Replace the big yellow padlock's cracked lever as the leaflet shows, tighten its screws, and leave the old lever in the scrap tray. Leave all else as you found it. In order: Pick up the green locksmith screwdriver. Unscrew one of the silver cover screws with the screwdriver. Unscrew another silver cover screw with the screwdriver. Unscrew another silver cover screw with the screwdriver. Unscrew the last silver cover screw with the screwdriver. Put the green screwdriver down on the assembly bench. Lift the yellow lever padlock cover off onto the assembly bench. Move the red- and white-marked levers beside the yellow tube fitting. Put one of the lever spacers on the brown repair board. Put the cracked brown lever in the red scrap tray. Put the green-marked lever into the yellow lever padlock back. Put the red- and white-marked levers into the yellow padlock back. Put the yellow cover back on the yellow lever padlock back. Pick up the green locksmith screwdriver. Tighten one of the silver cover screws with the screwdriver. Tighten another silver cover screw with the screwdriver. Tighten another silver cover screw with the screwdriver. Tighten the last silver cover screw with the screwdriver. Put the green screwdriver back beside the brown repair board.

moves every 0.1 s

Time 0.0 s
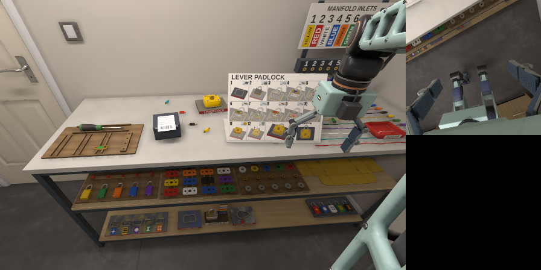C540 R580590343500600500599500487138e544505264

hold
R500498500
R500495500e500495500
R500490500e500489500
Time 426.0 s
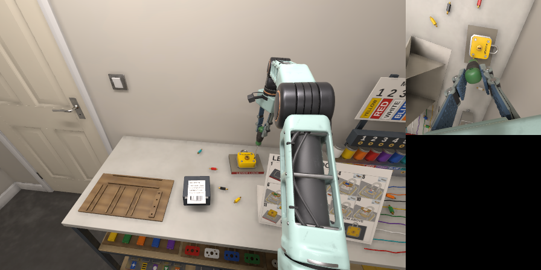C540 R569629413500600500457500590031e549547328

R500513500500490500500
R500509499501500500500
R499505499501522500500
R499502500500543500500
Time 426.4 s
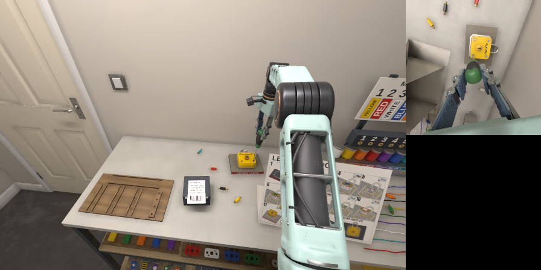C540 R569632413500600501465499594031e548547328

R499502501499553500500
R500502501499554501500
R500502500500553501500
R500502500500554500500
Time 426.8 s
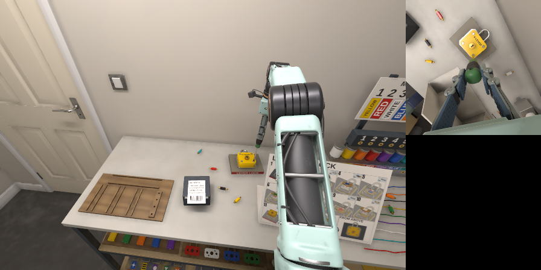C540 R569632413500600500551500586031e546548329

R499502501500554500500e488504503
R499502501500554500500
R499502501500554500500
R500502501500555500500
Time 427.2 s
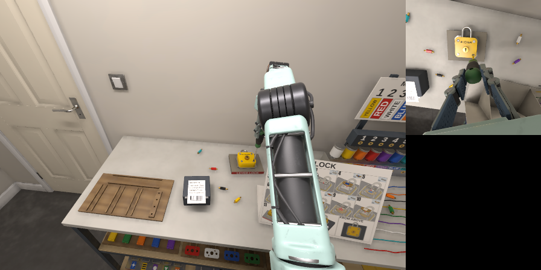C540 R569632413500600499598500522031e542550330

R500502501500554500500
R500502501500554500500
R500502500501554500500
R500502500501554500500
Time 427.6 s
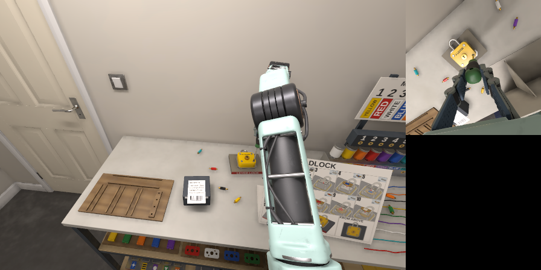C540 R569632413500600500583500444031e539551331

R500502501500555500500e490505502
R500502502500554500500
R500502501500554500500
R500502501500554500500
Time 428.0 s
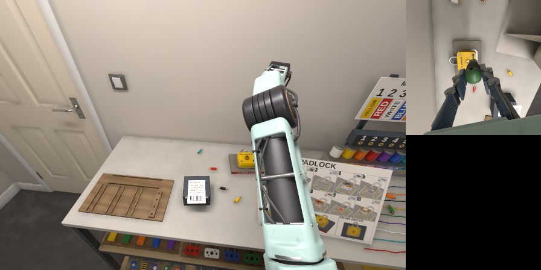C540 R569632413499600500516500401031e536553332

R500502501500554500500
R500502501500554500500
R500502500500555500500e489505502
R500501501500550499500
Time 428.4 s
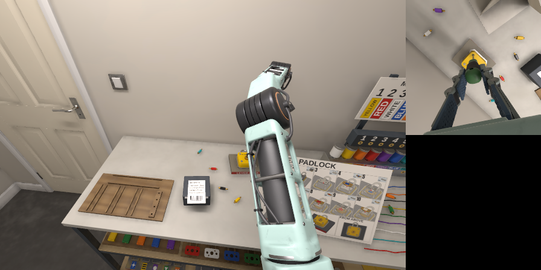C540 R569632413499600500440499420031e533555333

R499500501500527499500
R500497501500503499500
R500488500501495500500
R500480500501493500500
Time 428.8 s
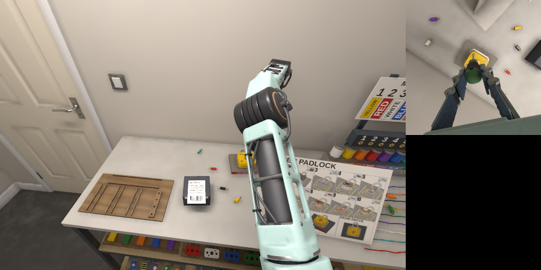C540 R569629413499600500433500426031e532555332

R499485499500475500500
R500496500500455499500
R501500501500446500500
R501499500500445500500
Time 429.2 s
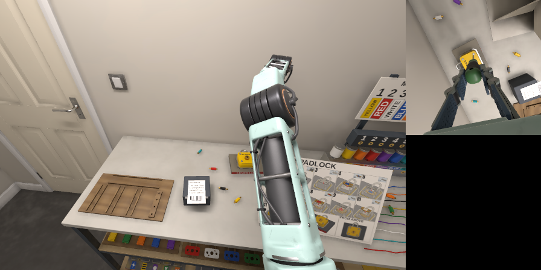C540 R569626413500600500492500400031e535553332

R500499499500445500500
R499500500501445500500
R499500500500444500500e504499499
R500500500500444500500
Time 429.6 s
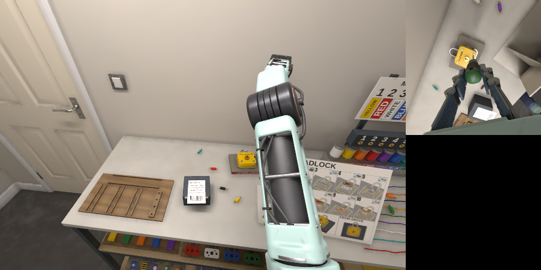C540 R569626413500600499569500428031e538551331

R501500500500445500500
R501499500501446500500
R500499500501445500500
R499500500500446500500
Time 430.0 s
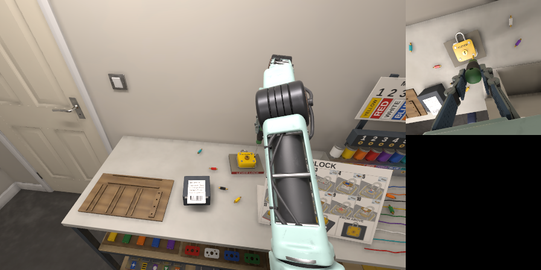C540 R569626413500600500600500502031e541549330

R499500500500445499500
R500500499500444499500
R500499499500445500500e504497498
R500500500500444500500
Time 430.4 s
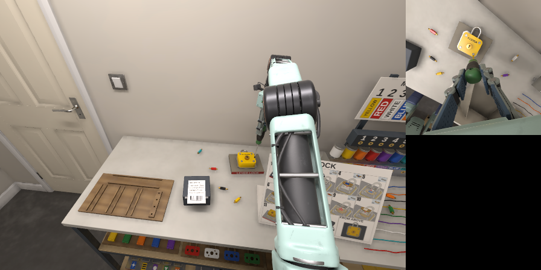C540 R569626413500600499566500576031e543548329

R500500501501445500500
R500499500501445500500
R500499499500445500500
R500500500500444500500
